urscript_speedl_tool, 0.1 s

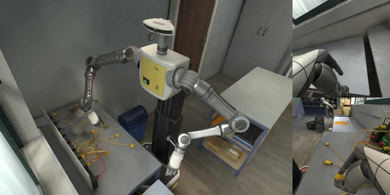R -295 1069 1015, 45 86 22, 38 4 -92, 5, tips 16 36 134, 17 65 136, 7 49 67, -11 47 60. L 181 1028 612, -17 98 5, 30 0 95, 18, tips 15 -27 135, 16 -75 136, 7 -47 80, -11 -43 72. Base. Camera 1146, 3 61 79, 100 -4 0

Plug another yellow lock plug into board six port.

speedl(in_tool([-0.050, 0.012, -0.034, -0.34, 0.05, 0.59]), a=5) # right
rq_move(255) # right
set_thumb([0.000, -0.020, 0.009]) # right
set_index([0.000, 0.011, 0.011]) # right
set_middle([0.000, 0.000, 0.000]) # right
set_ring([0.000, 0.000, 0.000]) # right
speedl(in_tool([0.000, 0.000, 0.000, 0.00, 0.00, 0.00]), a=5) # left
rq_move(211) # left
set_thumb([0.000, 0.000, 0.000]) # left
set_index([0.000, 0.000, 0.000]) # left
set_middle([0.000, 0.000, 0.000]) # left
set_ring([0.000, 0.000, 0.000]) # left
set_base([0.000, 0.000, 0.00])
